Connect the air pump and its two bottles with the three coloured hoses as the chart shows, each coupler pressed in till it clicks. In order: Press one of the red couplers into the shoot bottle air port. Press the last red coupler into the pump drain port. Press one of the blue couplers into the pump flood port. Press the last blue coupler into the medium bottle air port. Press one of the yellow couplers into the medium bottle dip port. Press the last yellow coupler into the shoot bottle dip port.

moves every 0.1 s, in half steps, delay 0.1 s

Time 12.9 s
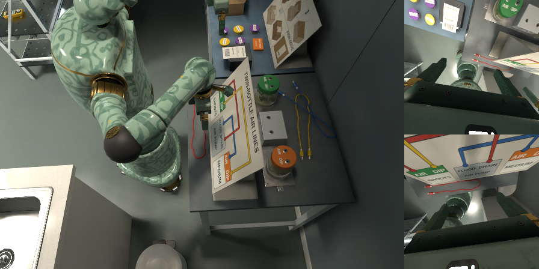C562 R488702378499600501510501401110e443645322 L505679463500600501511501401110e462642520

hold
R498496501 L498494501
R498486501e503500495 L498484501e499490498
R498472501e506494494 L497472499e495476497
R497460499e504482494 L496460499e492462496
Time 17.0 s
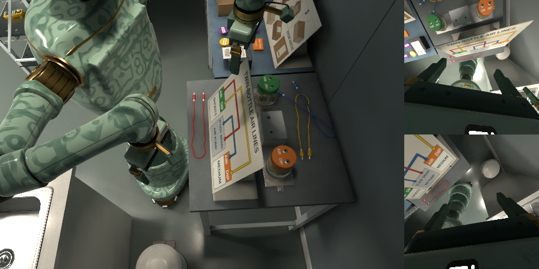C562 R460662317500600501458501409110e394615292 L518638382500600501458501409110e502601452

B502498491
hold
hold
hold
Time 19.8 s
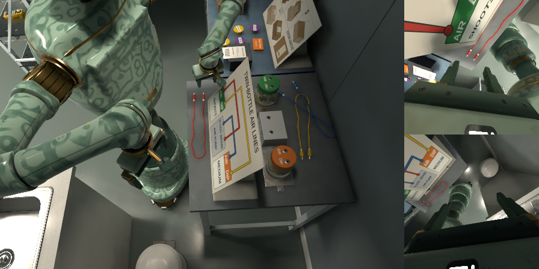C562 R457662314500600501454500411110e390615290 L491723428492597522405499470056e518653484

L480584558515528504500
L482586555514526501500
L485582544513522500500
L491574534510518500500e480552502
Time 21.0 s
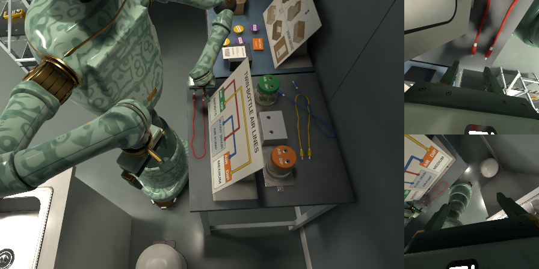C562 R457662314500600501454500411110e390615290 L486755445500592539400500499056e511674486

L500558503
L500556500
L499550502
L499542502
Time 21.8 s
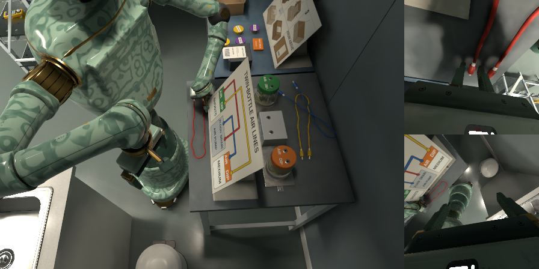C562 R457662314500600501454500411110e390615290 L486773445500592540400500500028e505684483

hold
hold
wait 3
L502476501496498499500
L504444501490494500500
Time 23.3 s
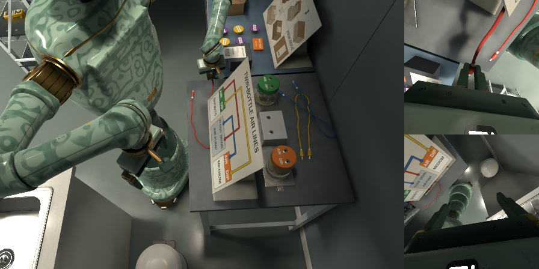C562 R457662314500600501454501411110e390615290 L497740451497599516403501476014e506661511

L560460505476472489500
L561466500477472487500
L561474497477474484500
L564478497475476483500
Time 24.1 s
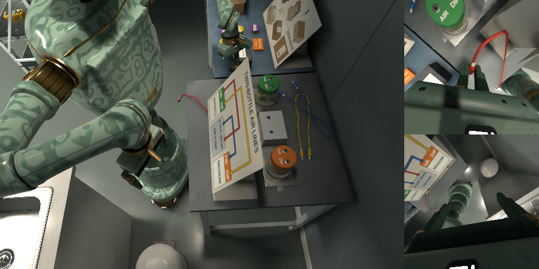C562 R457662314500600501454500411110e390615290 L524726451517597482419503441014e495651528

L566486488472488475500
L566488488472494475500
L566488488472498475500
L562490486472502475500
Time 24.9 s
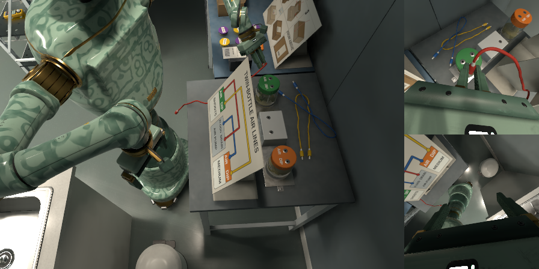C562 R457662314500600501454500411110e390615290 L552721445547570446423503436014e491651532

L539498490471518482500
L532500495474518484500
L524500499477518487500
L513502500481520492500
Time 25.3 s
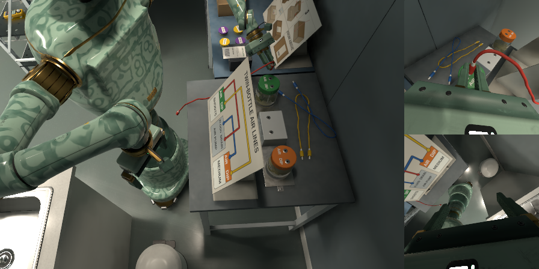C562 R457662314500600501454500411110e390615290 L561721444548550428416501445014e493653530

L503506502485518496500
L498506503491514498500
L495504503496508499500
hold
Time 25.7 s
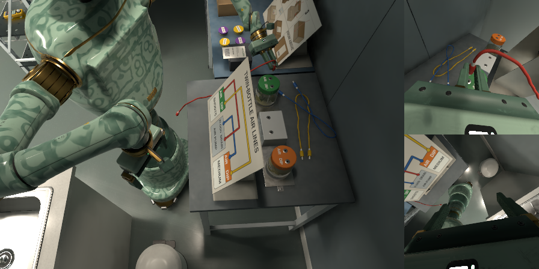C562 R457662314500600501454500411110e390615290 L562722444540540417410500457014e497653526

L498500499
hold
hold
hold
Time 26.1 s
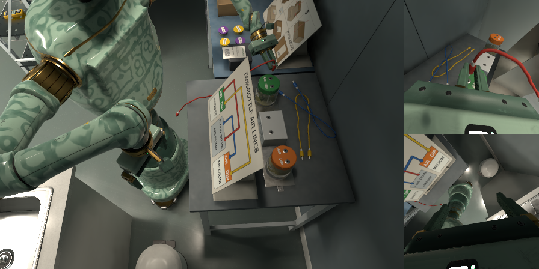C562 R457662314500600501454500411110e390615290 L562722444539539417409500458014e497654526

hold
hold
hold
hold
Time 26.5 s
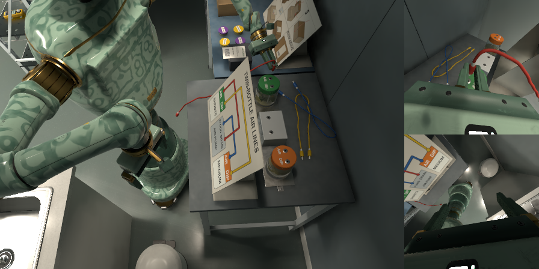C562 R457662314500600501454500411110e390615290 L562722444539539417409500458014e497654526

hold
hold
hold
hold
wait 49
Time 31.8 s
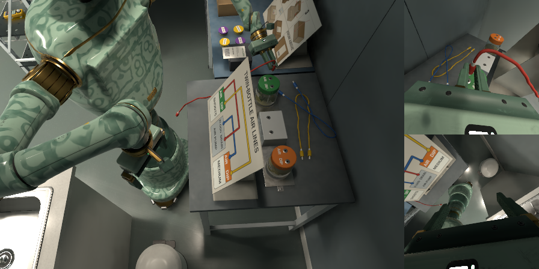C562 R457662314500600501454500411110e390615290 L562722444539539417409500458014e497654526

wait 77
L498514496
L498528493
L498532496
L498530499
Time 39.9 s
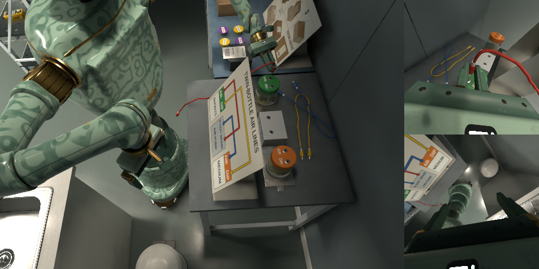C562 R457662314500600501454500411110e390615290 L562725443539539417409500458014e498656525

L498524499
L500518500
L500512500
L499510502
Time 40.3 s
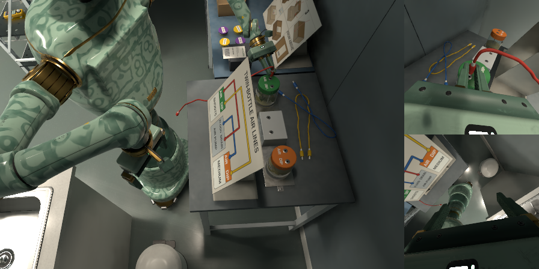C562 R457662314500600501454500411110e390615290 L562731443539539416409500458014e498659523

L499510502
L500512500
L500516500
L499518502
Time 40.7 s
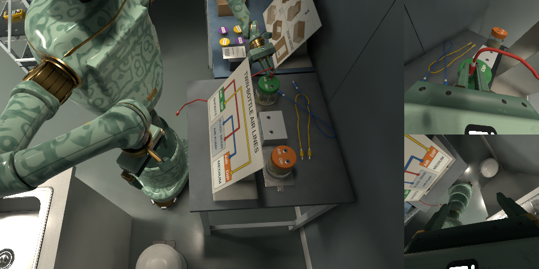C562 R457662314500600501454500411110e390615290 L562733443539539416409500458014e499660522

L502520501
L502524501
hold
hold
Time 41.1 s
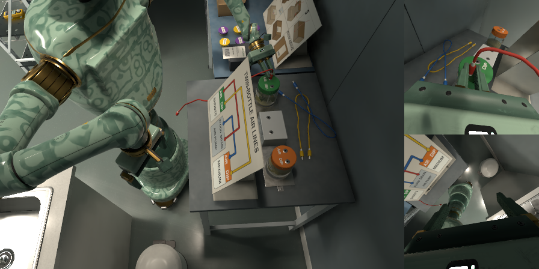C562 R456662314500600501454501411110e390615290 L562736443539538416409500458014e499663520

L502508501
L500504500
L500500500
L500498500
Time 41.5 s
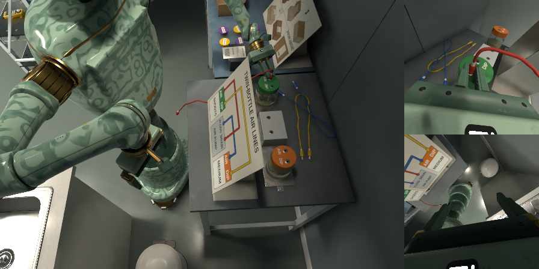C562 R457662314500600501454500411110e390615290 L562736443539538416409500458014e499662520

hold
hold
hold
L500496503
hold
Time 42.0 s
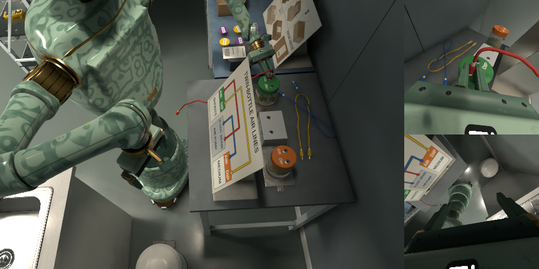C562 R457662314500600501454500411110e390615290 L562736443539539416409500458014e499662521

hold
hold
E508501
E530505
E562510
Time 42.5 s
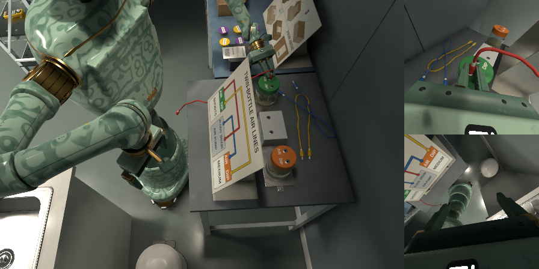C562 R457662314500600501454500411110e390615290 L562736443538539416409500458014e499662521

E596516
E622520
E636522
E636522
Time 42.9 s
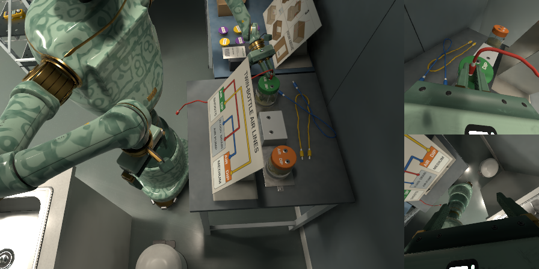C562 R457662314500600501454500411110e390615290 L562736443538539417409500458014e499662521

E621519
E593515
E556509
hold
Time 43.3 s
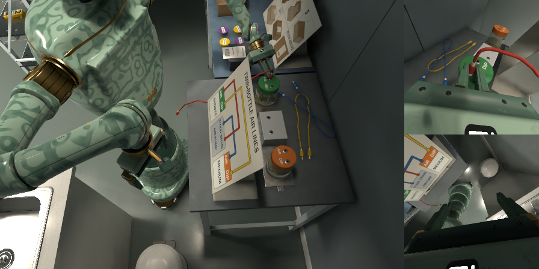C562 R457662314500600501454500411110e390615290 L562736443538539417409500458014e499662521

hold
hold
hold
hold
hold
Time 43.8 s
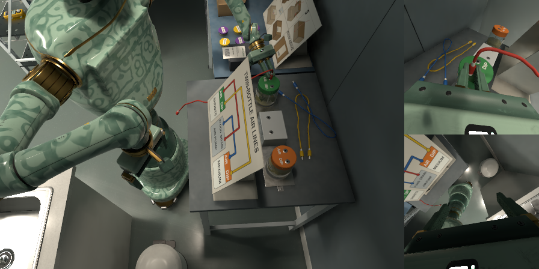C562 R457662314500600501454500411110e390615290 L562736443538539417409500458014e499662521

L500496502500500498514
hold
hold
hold
L498498504
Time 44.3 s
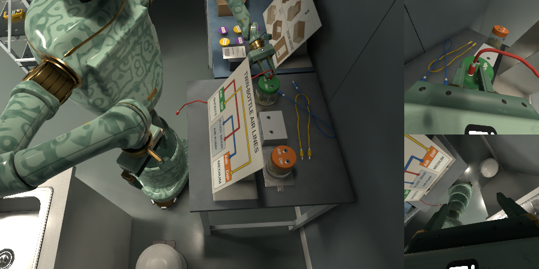C562 R457662314500600501454500411110e390615290 L562735443539539417409500458028e499662521

L491488515504496502500
L484476527511492507500
L478472530517488509500
L474474530521486510500
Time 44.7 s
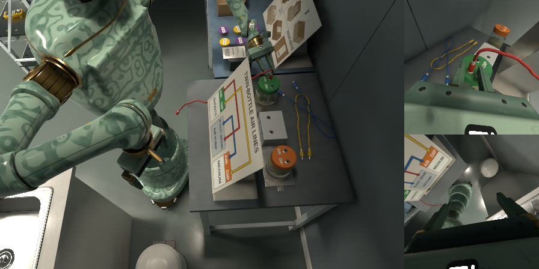C562 R457662314500600501454500411110e390615290 L560733446540543419411500455028e497658525

L472480524525482514500
L470484518527480516500
L469488514529480516500
L469492510529480516500
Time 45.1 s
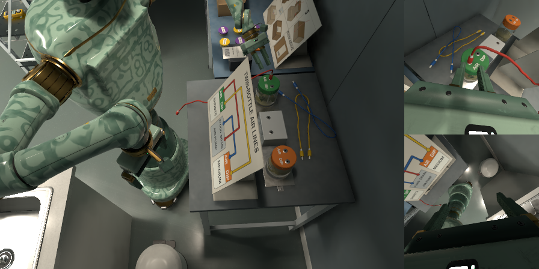C562 R457662314500600501454500411110e390615290 L555729451544558432416500446028e491650532

L467496507527482518500
L467498505526482520500
L466498503528482522500
L466498501526484522500
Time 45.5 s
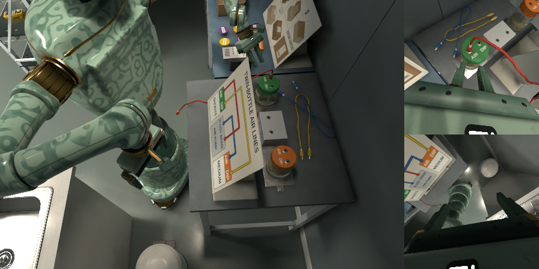C562 R457662314500600501454500411110e390615290 L548727454544578455426503433028e491646533

L462500499526484522500
L458502497526484524500
L452502492524486524500
L447506490524486526500
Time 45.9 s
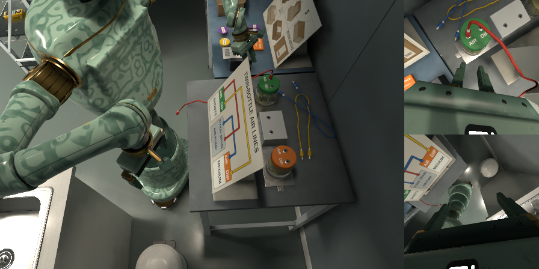C562 R457662314500600501454500411110e390615290 L539726454534591477434505425028e496645529

L439508485524488528500
L429510482522490530500
L414516477520490532500
L402522472518490532504e541500441
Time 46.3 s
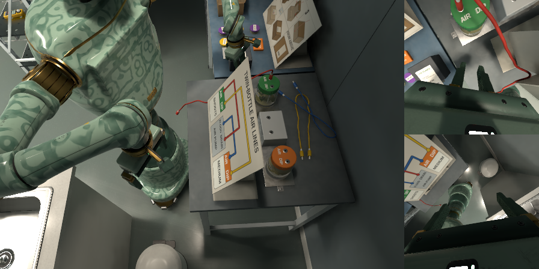C562 R457662314500600501454500411110e390615290 L526728451516599495440506420028e503645520

L400526470514490527500
L398530470508488523504
L396534474506484521500
L397536478505478518504
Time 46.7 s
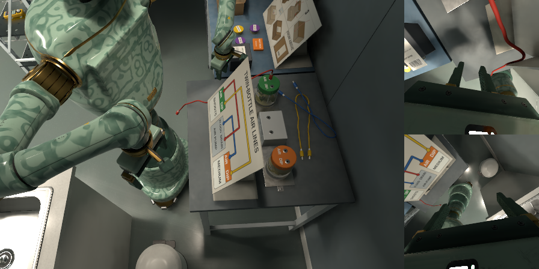C562 R457662314500600501454500411110e390615290 L505733445496600506446503416036e511647508

L399540480503472516500
L403542482501468514504
L415544485501470510500
L429544486501474510500
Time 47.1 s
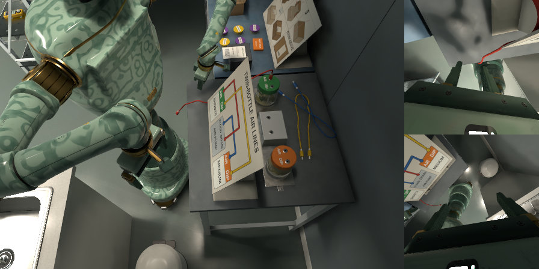C562 R457662314500600501454500411110e390615290 L486741441485599507460501408044e513655499

L447542488501480510500
L463540491501486508500
L480524494
L494508498500498500500
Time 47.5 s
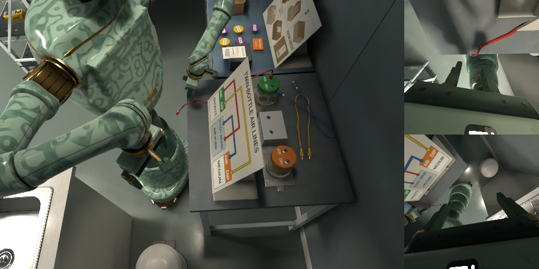C562 R457662314500600501454500411110e390615290 L471752438476597506478500402044e513665494

hold
hold
L491510511496506498500
L480524524494514494500
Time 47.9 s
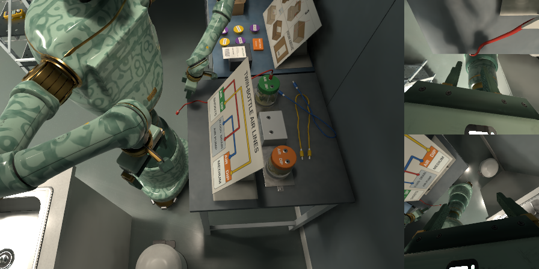C562 R457662314500600501454500411110e390615290 L470753438476597506479500402044e512666493

L465542537493520491500
L454556544491520487500
L446568546489516481500
L443574540486514477500
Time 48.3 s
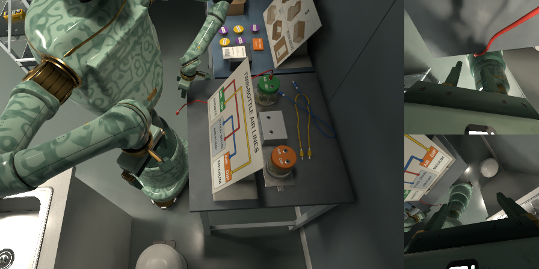C562 R457662314500600501454500411110e390615290 L463762445483598503466497406044e508673497

L444572526482512472500
L446572518480510470500e426578526
L451566510478510470500e422570526
L458560503478512474500e424558522
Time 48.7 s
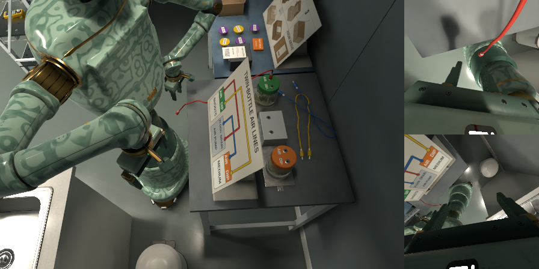C562 R457662314500600501454500411110e390615290 L452776451498600494458494410044e495688502

L466552495480514478500
L472544494481514482500
L481536490483510487500e464524503
L487528493487508491500e467518509
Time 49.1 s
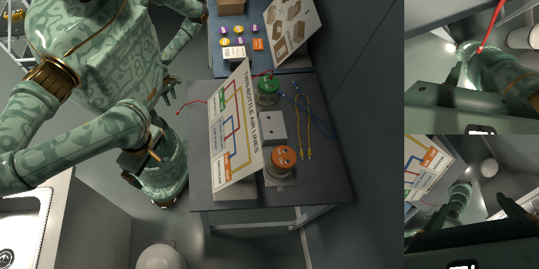C562 R457662314500600501454500411110e390615290 L443789451515596476447488416044e482699504

L492514497492504495500e479508508
L498504500e494502506
hold
hold
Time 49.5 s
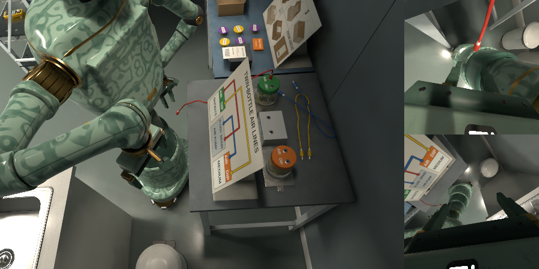C562 R457662314500600501454500411110e390615290 L441793449518593469444484419044e477701506

hold
hold
L500500500
L500502500
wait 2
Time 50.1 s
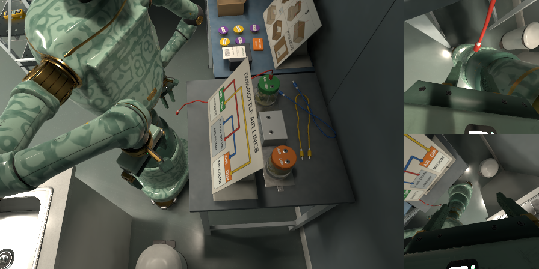C562 R457662314500600501454500411110e390615290 L441793449518593469444484419044e477701506

hold
L513512485500504500482
L528522470500506502500
L535524465500504502500
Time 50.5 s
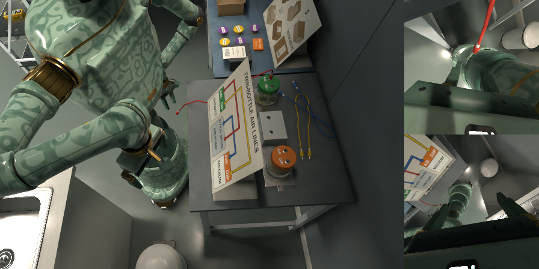C562 R457662314500600501454500411110e390615290 L443795447518593469442484420044e478702505

L531520468500502502500
L524514478e516500475
L517508485
L510504495
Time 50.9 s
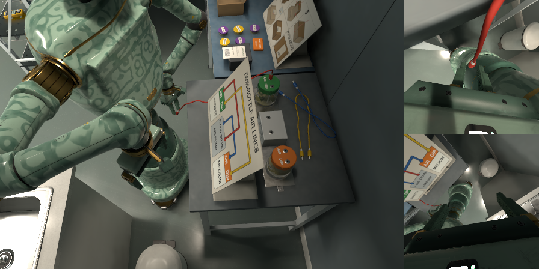C562 R457662314500600501454500411110e390615290 L449799441516594469441484421026e481702499

hold
hold
L498498500500500500474
hold
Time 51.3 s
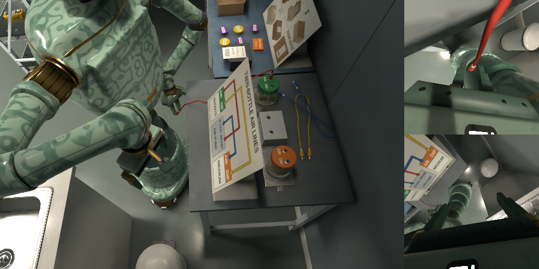C562 R457662314500600501454500411110e390615290 L450799441516594469441484421014e482702498

L500500500
hold
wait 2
L497478508504500502500
L494456520507500507500
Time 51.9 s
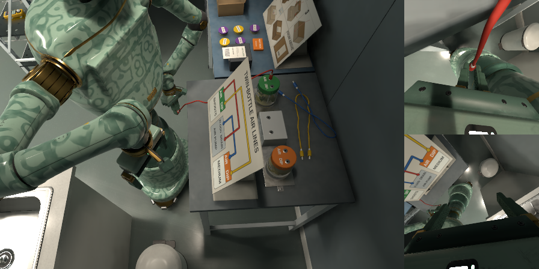C562 R457662314500600501454500411110e390615290 L450799441516594469441484421013e482702498

L497442532513500511500
L501436538519500516500e538458523
L509438541523500518500e543452517
L513444541525500518500e541452515
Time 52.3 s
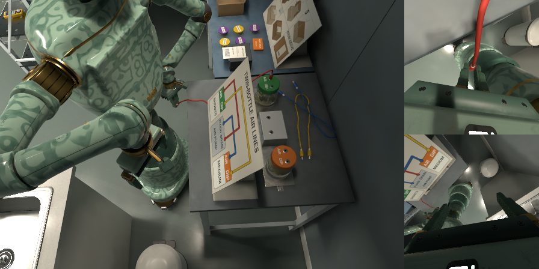C562 R457662314500600501454500411110e390615290 L449788447509597478442487419013e488695504

L517448539525500518500e539450513
L523450540525502518500e539448509
L527452540522506520500e539442509
L533450539522508522500e535440511
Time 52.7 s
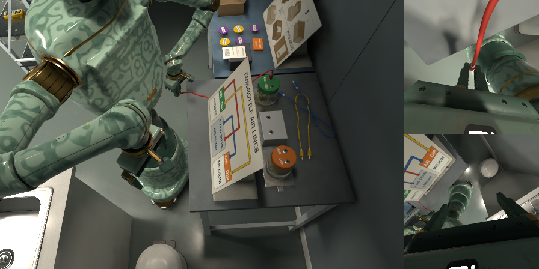C562 R457662314500600501454500411110e390615290 L453777456496600495443494418013e496684507

L541450535520510522500e524442520
L547446534518512522500e516442525
L552446530517514519500
L558444525513516517500
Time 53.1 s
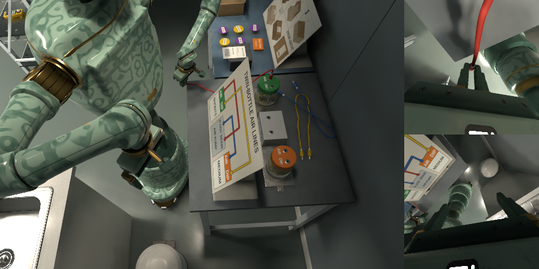C562 R457662314500600501454500411110e390615290 L461767462483598509439496421013e502672511

L563446519509516515500
L563448515505516512500
L565448513501518508500
L565446511500518502500
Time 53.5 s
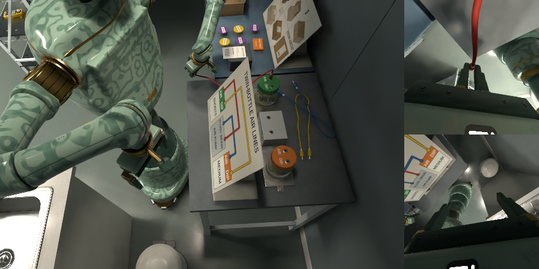C562 R457662314500600501454500411110e390615290 L474755467473594519431494428013e504660515

L566446507496516498500
L568446501494516496500
L568444499491518491500
L566442499489518487500
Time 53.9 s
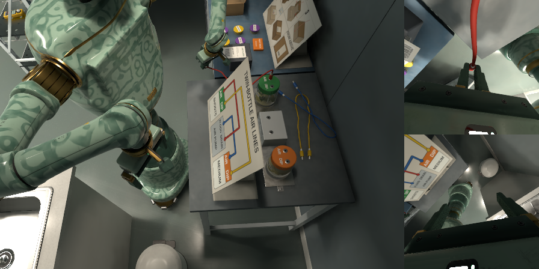C562 R457662314500600501454500411110e390615290 L490742469474595520422492438013e502651520

L564444499487516485500
L562444497483514483500
L557446495481514482500
L548452496483514483500
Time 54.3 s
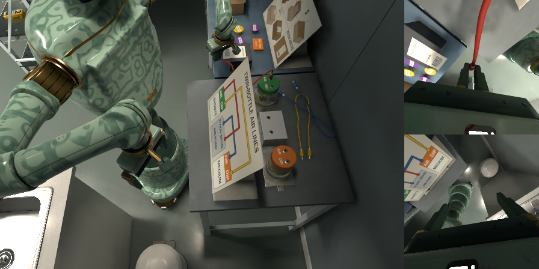C562 R457662314500600501454500411110e390615290 L503731469485598514415494448013e497646527

L536462501485512483500
L526470504487508487500
L512484503493504491500
hold
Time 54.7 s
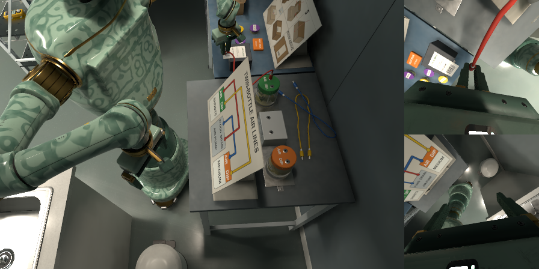C562 R457662314500600501454500411110e390615290 L513721468499600501410499457013e490643534

L500500500
hold
L504498498
L521492490498502500500
